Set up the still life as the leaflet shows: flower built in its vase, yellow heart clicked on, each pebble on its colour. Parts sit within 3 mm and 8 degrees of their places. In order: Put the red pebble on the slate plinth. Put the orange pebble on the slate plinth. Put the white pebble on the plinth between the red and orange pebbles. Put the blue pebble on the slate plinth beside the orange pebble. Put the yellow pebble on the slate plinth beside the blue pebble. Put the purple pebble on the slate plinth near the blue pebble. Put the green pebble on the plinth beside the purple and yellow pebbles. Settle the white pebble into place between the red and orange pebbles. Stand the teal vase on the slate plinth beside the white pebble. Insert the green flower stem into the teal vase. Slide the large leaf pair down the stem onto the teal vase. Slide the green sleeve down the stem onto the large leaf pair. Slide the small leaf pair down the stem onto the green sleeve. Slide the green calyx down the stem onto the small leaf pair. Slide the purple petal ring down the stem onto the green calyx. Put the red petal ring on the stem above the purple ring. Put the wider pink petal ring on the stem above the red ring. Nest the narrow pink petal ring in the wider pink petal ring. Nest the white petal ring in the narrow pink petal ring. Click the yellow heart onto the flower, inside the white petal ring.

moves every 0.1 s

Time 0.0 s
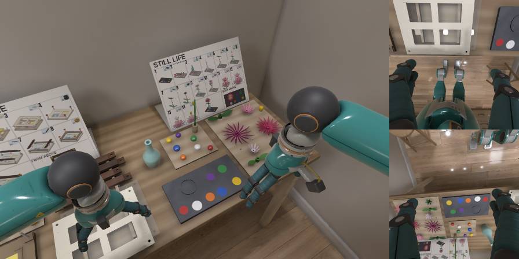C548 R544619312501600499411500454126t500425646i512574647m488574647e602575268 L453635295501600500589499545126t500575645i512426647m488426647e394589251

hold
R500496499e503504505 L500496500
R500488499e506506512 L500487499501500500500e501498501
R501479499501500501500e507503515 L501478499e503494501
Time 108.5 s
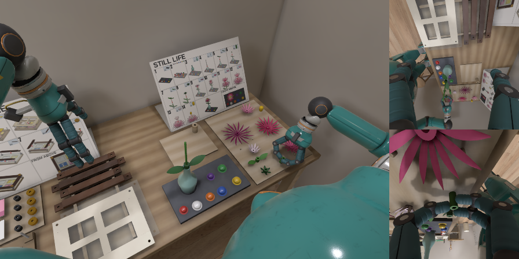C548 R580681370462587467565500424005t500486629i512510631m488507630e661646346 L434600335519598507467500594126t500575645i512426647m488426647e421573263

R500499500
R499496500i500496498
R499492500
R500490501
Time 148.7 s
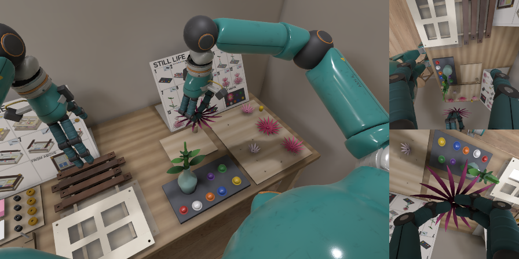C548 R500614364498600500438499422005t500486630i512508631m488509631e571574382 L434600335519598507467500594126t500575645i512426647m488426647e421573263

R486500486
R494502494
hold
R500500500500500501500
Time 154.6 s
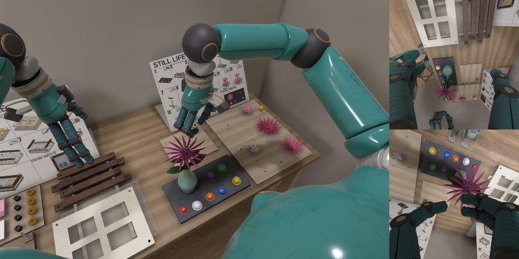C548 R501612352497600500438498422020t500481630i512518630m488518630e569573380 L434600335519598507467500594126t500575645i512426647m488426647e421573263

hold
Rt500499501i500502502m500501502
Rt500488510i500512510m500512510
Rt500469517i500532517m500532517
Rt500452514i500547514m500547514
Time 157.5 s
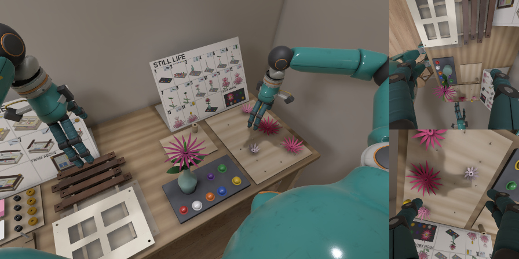C548 R563652402497600497438496421114t500434645i512565646m488566647e636592381 L434600335519598507467500594126t500575645i512426647m488426647e421573263

R533532528
R529534525500499500500
R525535521
R516531513
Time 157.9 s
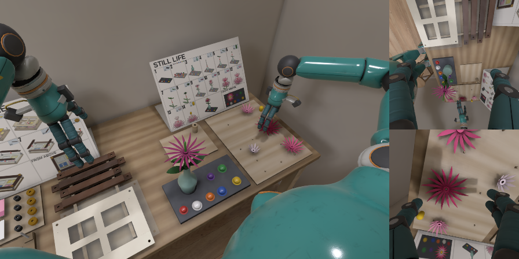C548 R576667413497600496439495421114t500434645i512565646m488565647e641596379 L434600335519598507467500594126t500575645i512426647m488426647e421573263

R508523506
R502513502
hold
hold
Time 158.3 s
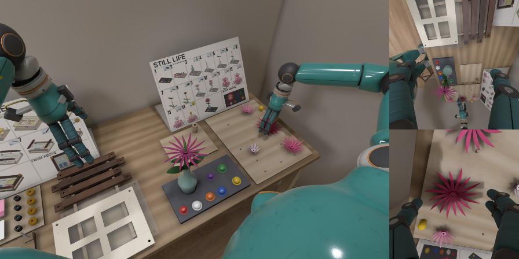C548 R578673414497600497439496421114t500434645i512565646m488565647e642598379 L434600335519598507467500594126t500575645i512426647m488426647e421573263

hold
R501507499t500506500i500494500m500495500e498499501
R501514498
R500516499500501500500
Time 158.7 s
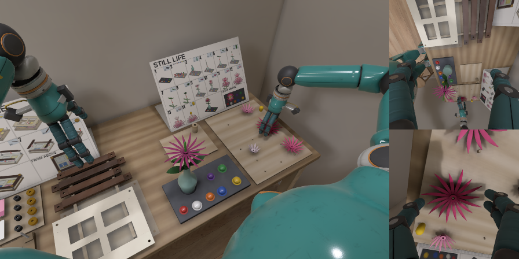C548 R578677414497600497439496421105t500439645i512560646m488561647e641598379 L434600335519598507467500594126t500575645i512426647m488426647e421573263

R500514500t500500501m500499500
R500508500t500501501i500498501m500499501
Rt500498500m500499500
Rt500501500i500497500m500497500
R500500500i500501500m500499500
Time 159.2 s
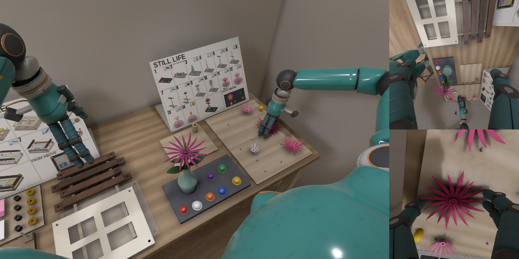C548 R578680414497600497438496421102t500439646i512558647m488559647e641600379 L434600335519598507467500594126t500575645i512426647m488426647e421573263

Rt500503500i500498500
Rt500507500i500496500m500494500
Rt500511500i500493500m500489500
Ri500496500
Rt500501500i500496500m500496500
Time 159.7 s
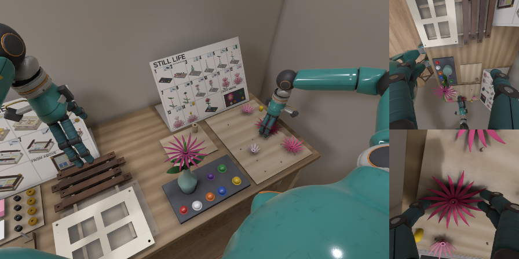C548 R578680414497600497438496421085t500449646i512552647m488550647e641600379 L434600335519598507467500594126t500575645i512426647m488426647e421573263

Rt500498500i500496500m500498500
Rt500499500
Rt500502500
Rt500502500
Rt500503500i500498500m500498500
Ri500497500
Rm500497500
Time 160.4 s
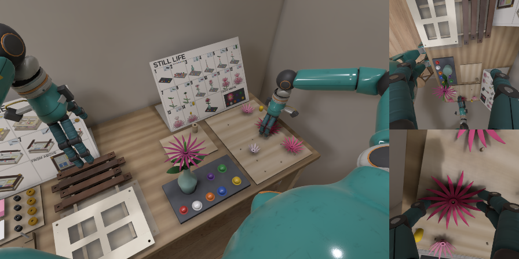C548 R578680414497600497438496421082t500449646i512548647m488548647e641600379 L434600335519598507467500594126t500575645i512426647m488426647e421573263

Rt500502500
Rt500503500
Ri500497500
Rm500498500
R500496500
R500492500
R500490500
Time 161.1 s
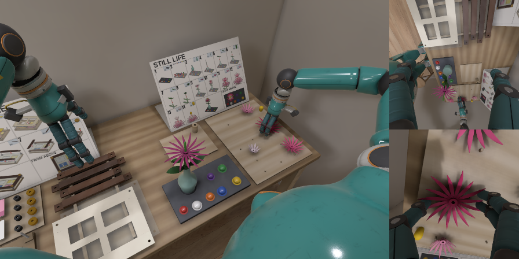C548 R578679414497600497438496421081t500449646i512548647m488547647e641599379 L434600335519598507467500594126t500575645i512426647m488426647e421573263

R500492500t500502500
R500495500499500499500i500498500
Rt500501500
R500500500500500500500
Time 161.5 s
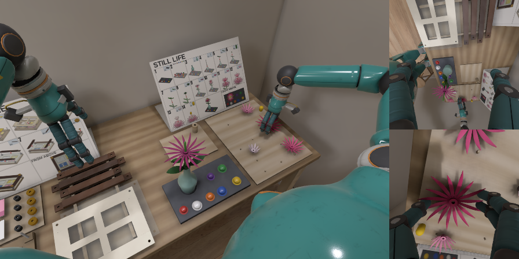C548 R578676414498600496438496421081t500449646i512548647m488547647e641598379 L434600335519598507467500594126t500575645i512426647m488426647e421573263

Rm500499500
hold
R500499500
R500492500
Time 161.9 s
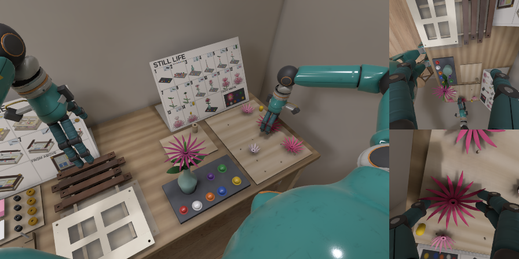C548 R578676414498600496438496421082t500449646i512548647m488547647e641598379 L434600335519598507467500594126t500575645i512426647m488426647e421573263

R499482500
R499471499
R498462498
R495454497
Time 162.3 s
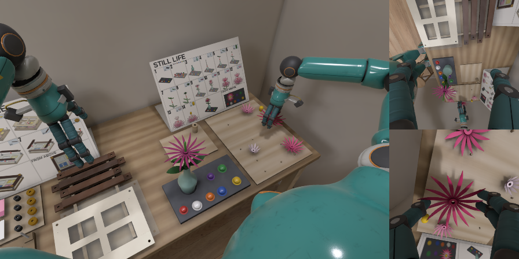C548 R577665413497600497438496421082t500449646i512548647m488547647e642594378 L434600335519598507467500594126t500575645i512426647m488426647e421573263

R493450496
R489449493
R485450490500501500500e492484502
R478455485e487486505
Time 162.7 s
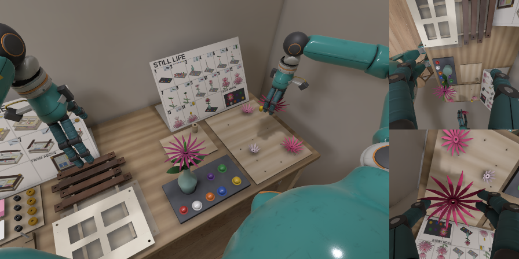C548 R573643411497600497438496422082t500449646i512548647m488547647e641588378 L434600335519598507467500594126t500575645i512426647m488426647e421573263

R472460481e482490508
R466470476e476493511
R461478473e472494512
R458486471e467496513
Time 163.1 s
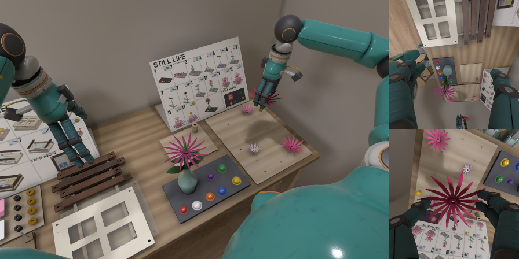C548 R559629401498600497438496422082t500449646i512548647m488547647e631584382 L434600335519598507467500594126t500575645i512426647m488426647e421573263

R457488471500500500500
R457488471
R457489470
R457489470
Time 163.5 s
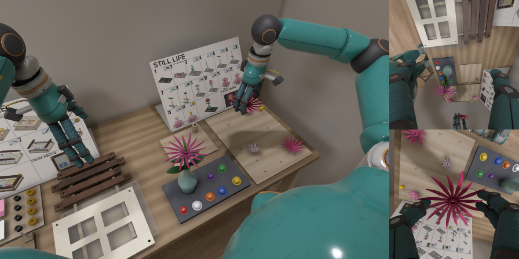C548 R540624389498600498438497422082t500449646i512548647m488547647e614582387 L434600335519598507467500594126t500575645i512426647m488426647e421573263

R457489470500501500500e456491503
R457489470e456490500
R457489470e455490497
R457488471e455491494
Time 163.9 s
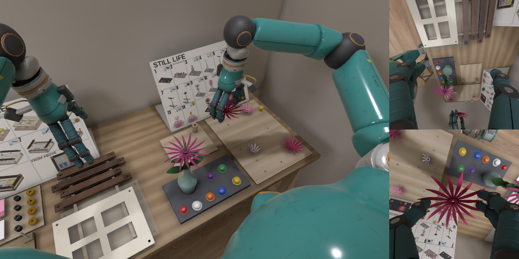C548 R521619376498600498437497422082t500449646i512548647m488547647e594578388 L434600335519598507467500594126t500575645i512426647m488426647e421573263

R457489471e454489490
R457489470e455490487
R458490470
R462492473
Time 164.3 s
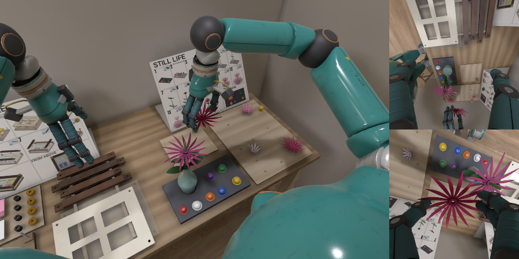C548 R503614363499600498437497422082t500449646i512548647m488547647e574574382 L434600335519598507467500594126t500575645i512426647m488426647e421572263

R467495477501500501500
R476500484
R484503489
R492503495
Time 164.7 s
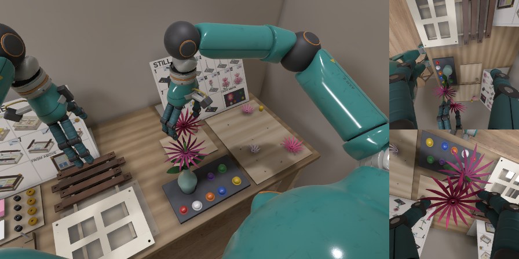C548 R492614356498600499437498422082t500449646i512548647m488547647e562573377 L434600335519598507467500594126t500575645i512426647m488426647e421573263

hold
hold
hold
hold
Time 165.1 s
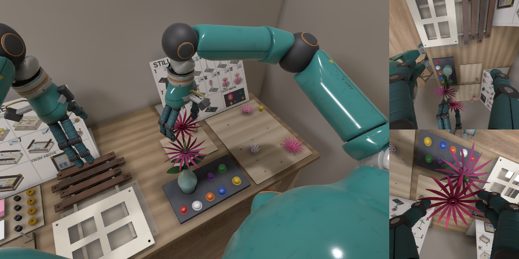C548 R491614355498600499437498422082t500449646i512548647m488547647e562574377 L434600335519598507467500594126t500575645i512426647m488426647e421573263

R502500493
R504500485
R505500480e500495498
R505500478e501494498
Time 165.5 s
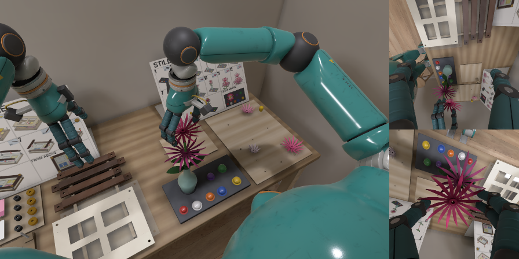C548 R492614350498600499437498422082t500449646i512548647m488547647e561573377 L434600335519598507467500594126t500575645i512426647m488426647e421573263

R505502481499501500500
R504503486
R502502493
hold
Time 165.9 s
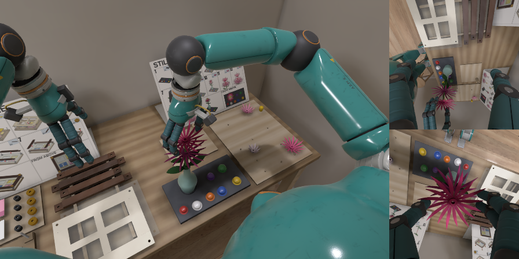C548 R494615344497600498436497423082t500449646i512548647m488547647e561572376 L434600335519598507467500594126t500575645i512426647m488426647e421573263

hold
R500500500
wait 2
R500501500
R499503500
R499504500
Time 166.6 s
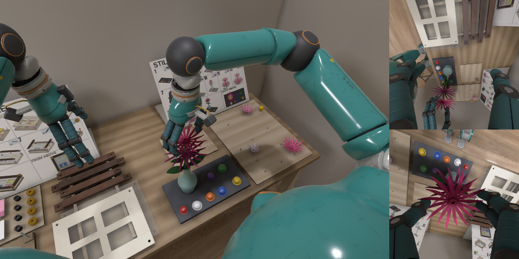C548 R494616344498600498436497423082t500449646i512548647m488547647e561572376 L434600335519598507467500594126t500575645i512426647m488426647e421573263

R500504500
hold
R500501500
hold
hold
